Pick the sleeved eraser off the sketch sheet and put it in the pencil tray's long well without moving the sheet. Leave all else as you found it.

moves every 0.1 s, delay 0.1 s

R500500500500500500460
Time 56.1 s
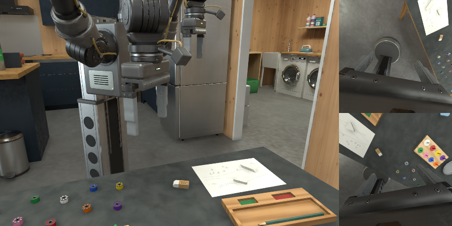C516 R487539368500600500458500409110e432440382 L519513462500600500458500409110e517423529

R502503502500499499460e498505496
R504509504499498498460e496512490
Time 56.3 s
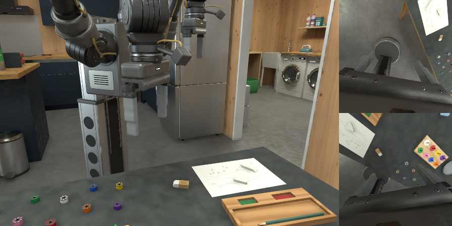C516 R488540368501600500458500409101e432440381 L519513462500600500458500409110e516424529

R508518507498496495460e496518485
R514527511498494492460
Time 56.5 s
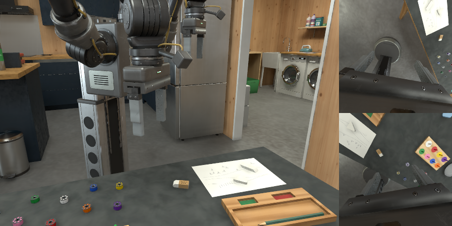C516 R489543369503600499460500408072e431444378 L519513462500600500458500409110e516423529

R518535515497492490466
R519539516497492489500
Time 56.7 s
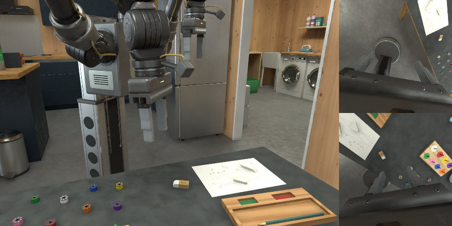C516 R493551372510599497466501406043e432448375 L519513462500600500458500409110e517423529

R520540517497491489500
R520540517496491489500
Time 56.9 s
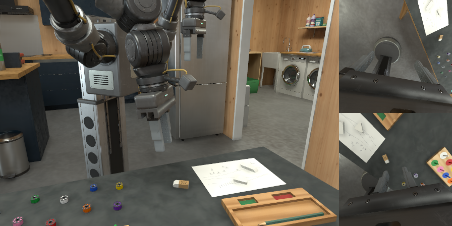C516 R497559376518598496472501404038e435454371 L519513462500600500458500409110e517423529

R518536516497492489500
R515530513498494490500
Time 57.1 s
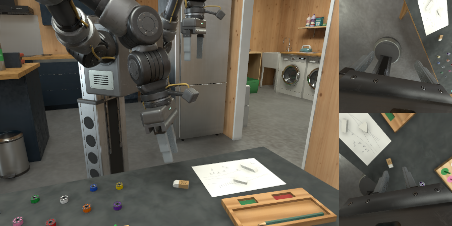C516 R501567379526596495478501403038e438459369 L519513462500600500458500409110e517423529

R511522510498495493500
R508514507498496495500e509509497
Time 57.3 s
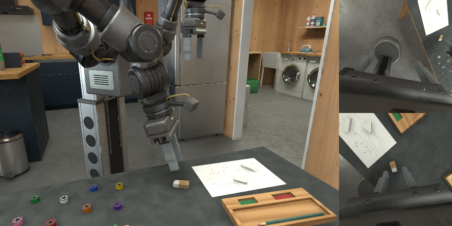C516 R503572381531595494481500402038e440464367 L519513462500600500458500409110e517423529

R505508504e507503500
R502503502e503501500
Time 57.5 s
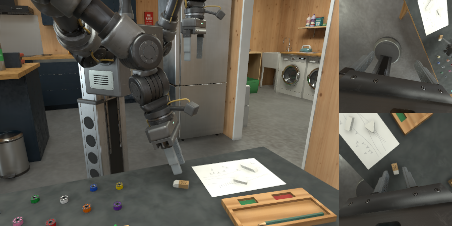C516 R505574382533594494483500401038e442464367 L519513462500600500458500409110e516424529

hold
hold
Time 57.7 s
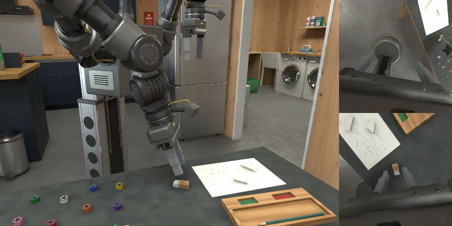C516 R505574382533594494483500401038e442464367 L519513462500600500458500409110e516423529

R500501500
R502507500
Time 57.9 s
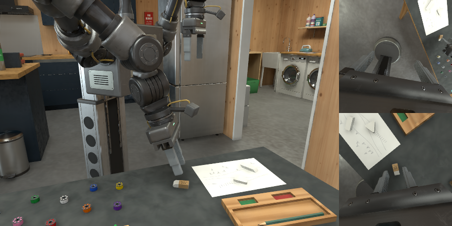C516 R505574382533594494483500401038e442464367 L519513462500600500458500409110e517423529

R503514501500499500500
R504518500
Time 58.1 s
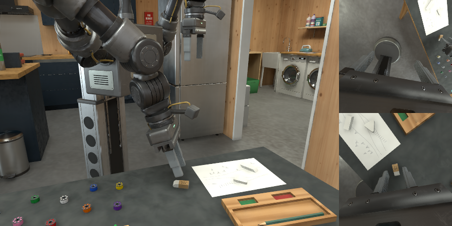C516 R505577383533594494484500401038e444466366 L519513462500600500458500409110e517423529

R504519500
R503515500
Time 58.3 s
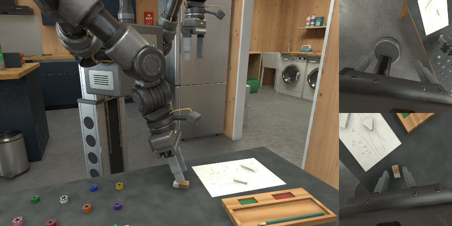C516 R506581382533594494484500401038e447469366 L519513462500600500458500409110e517423529

R501510500500500499500
hold
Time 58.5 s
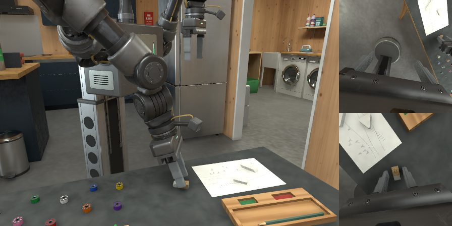C516 R507584382534594494484500401038e448471365 L519513462500600500458500409110e517423529

R500501500
hold
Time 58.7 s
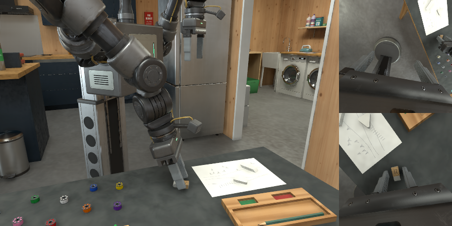C516 R507584382534594494484500401038e447471365 L519513462500600500458500409110e517423529

hold
R500500501500500500475
hold
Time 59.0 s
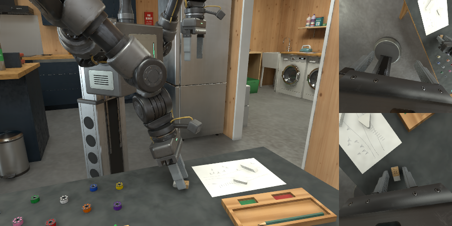C516 R507584382534594494484500401038e447472365 L519513462500600500458500409110e517423529

hold
hold
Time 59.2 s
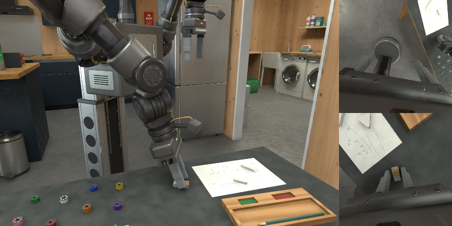C516 R507584382534594494484500401018e447472365 L519513462500600500458500409110e517423529

R500500500
hold
R500499500
R500493500
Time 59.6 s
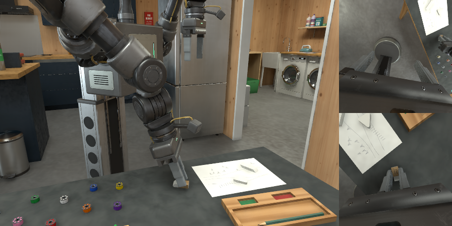C516 R507584382534594495484500401018e447471365 L519513462500600500458500409110e517423529

R501485499500499500500
R504473497500497500500
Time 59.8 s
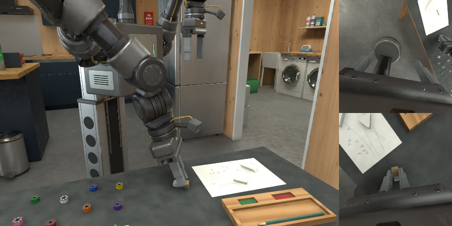C516 R507582382534594495484500401018e446469365 L519513462500600500458500409110e517423529

R509466492500494501500
R521470481500491501500
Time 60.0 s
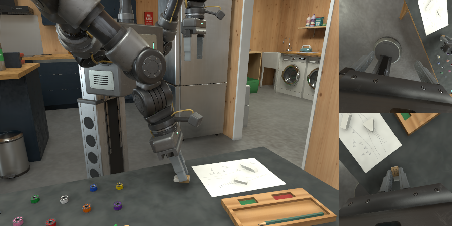C516 R508576381534594496487500401018e443465367 L519513462500600500458500409110e517423529

R533480471500490500500
R541491465500489500500
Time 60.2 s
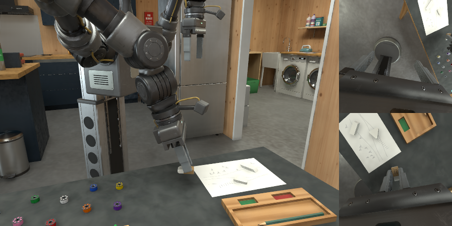C516 R513570377534594498494500400018e445463368 L519513462500600500458500409110e517423529

R543498462500489500500
R542501462500489499500
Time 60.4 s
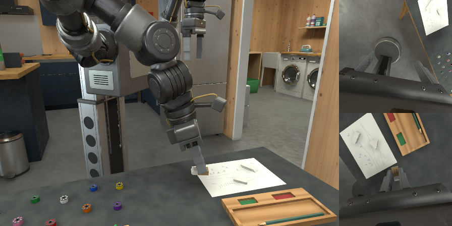C516 R522569369534594501503501400018e451464369 L519513462500600500458500409110e516423529

R541501464500489499500
R534506470499491499500
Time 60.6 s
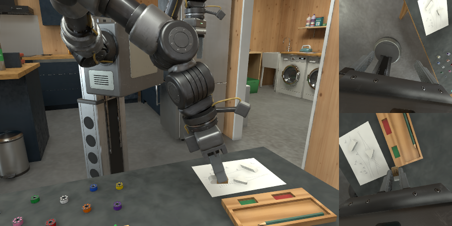C516 R531569361534594505511501401018e458467370 L519513462500600500458500409110e516423529

R527513476499493500500
R516516486499495500500
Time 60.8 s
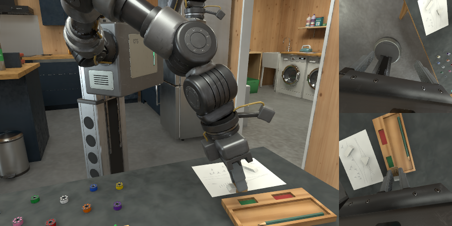C516 R538571355533594506517501401018e465471371 L519513462500600500458500409110e516423529

R506515494
R500509499
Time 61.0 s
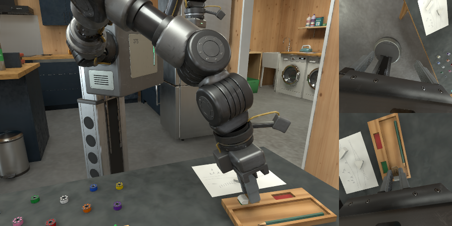C516 R541574352533594507521500402018e468474371 L519513462500600500458500409110e516423529

R499503500500500499500
hold
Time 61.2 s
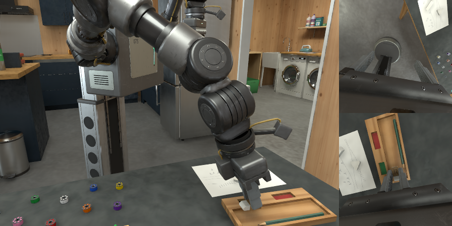C516 R541576352533594507520500402018e467475370 L519513462500600500458500409110e517423529

hold
R500505501
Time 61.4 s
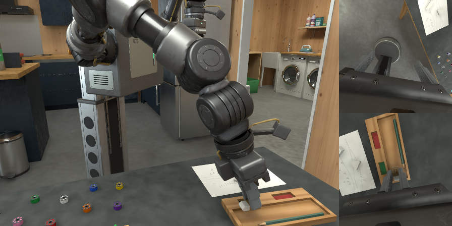C516 R540576352534594507521500402018e467475370 L519513462500600500458500409110e517423529

R500510501
R500512500
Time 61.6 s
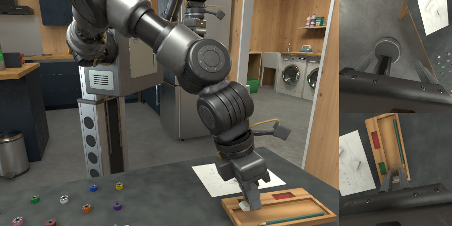C516 R540577352534594507521500402018e468476370 L519513462500600500458500409110e517423529

R500512500
R499510500
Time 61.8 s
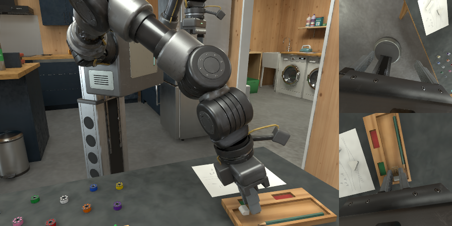C516 R541580352534594507521500402018e469478370 L519513462500600500458500409110e517423529

R500506500
R500503500
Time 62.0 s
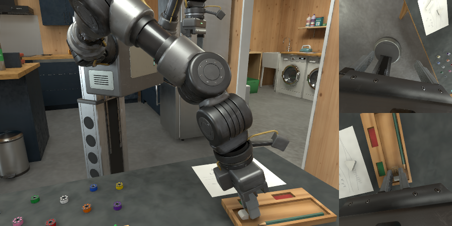C516 R540582352534594507521500402018e469479370 L519513462500600500458500409110e517423529

hold
hold
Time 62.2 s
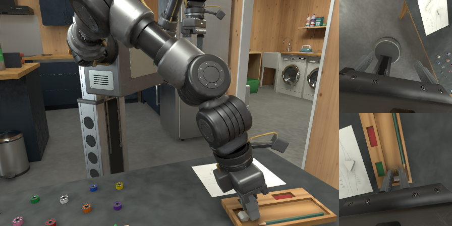C516 R540582352534594507521500402018e469479370 L519513462500600500458500409110e517423529

hold
R500501500500500500510
R500501500500500500505
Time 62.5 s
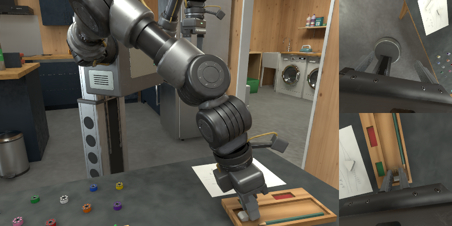C516 R540582352534594507521500402018e469479370 L519513462500600500458500409110e517423529

hold
hold
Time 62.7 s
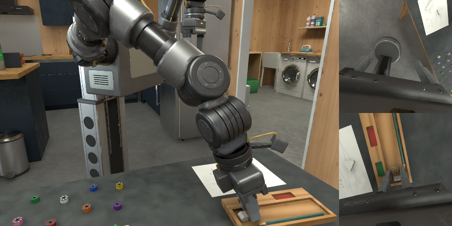C516 R540582352534594507521500402026e469479370 L519513462500600500458500409110e517423529

R500496501
R500490501
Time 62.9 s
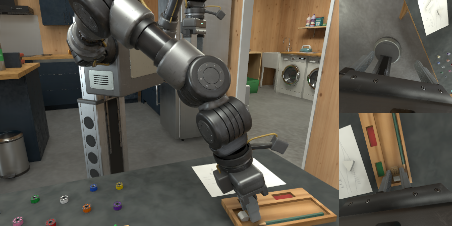C516 R540582352534594507521500402023e469479370 L519513462500600500458500409110e517423529

R499482500
R497472499
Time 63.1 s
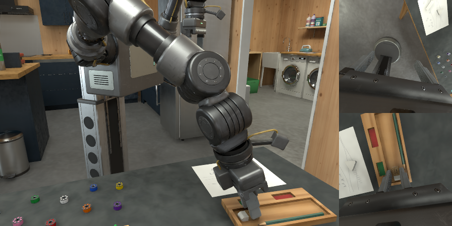C516 R540579352534594507521500402023e468477370 L519513462500600500458500409110e517423529

R493465499
R489461498
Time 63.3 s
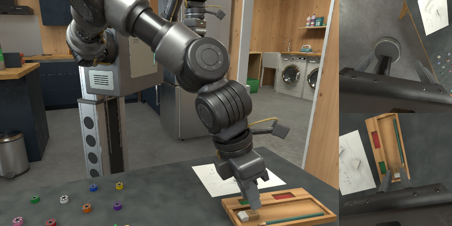C516 R539571352534594507521500402023e465472370 L519513462500600500458500409110e517423529

R488464498e485474504
R491474498
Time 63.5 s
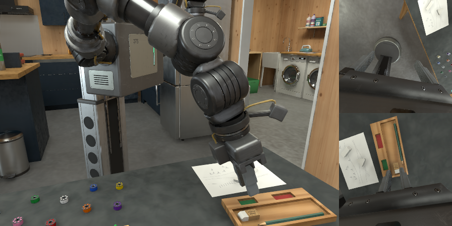C516 R536563351534594507521500402023e461466371 L519513462500600500458500409110e517423529

R495485499
hold
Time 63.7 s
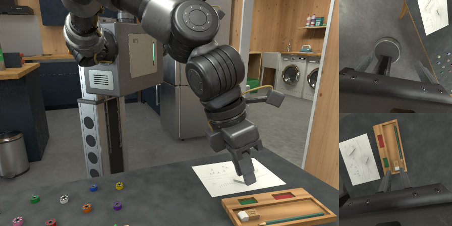C516 R535560351534594507521500402023e459464371 L519513462500600500458500409110e517423529

R500499500
hold
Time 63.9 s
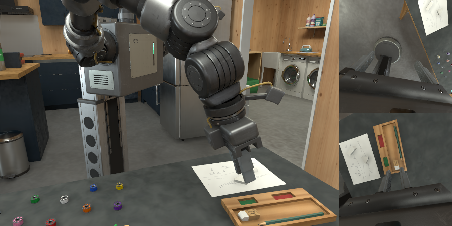C516 R535560351534594507521500402023e459464371 L519513462500600500458500409110e517423529

hold
hold
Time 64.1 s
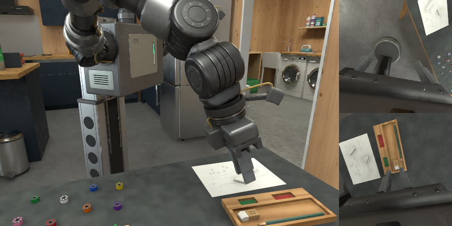C516 R535560351534594507521500402023e459464372 L519513462500600500458500409110e517423529

hold
hold
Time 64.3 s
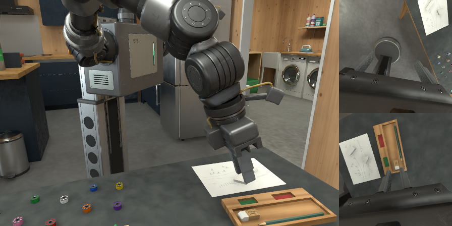C516 R535560351534594507521500402023e459464372 L519513462500600500458500409110e517423529

hold
hold
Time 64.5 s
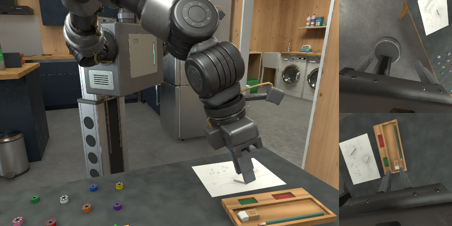C516 R535560351534594507521500402023e459464372 L519513462500600500458500409110e517423529

hold
hold
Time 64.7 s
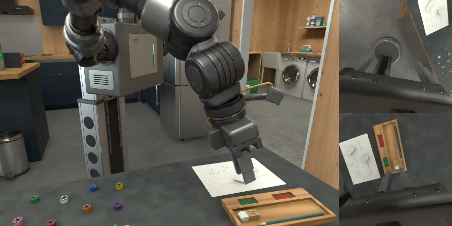C516 R535560351534594507521500402023e459464372 L519513462500600500458500409110e517423529

done
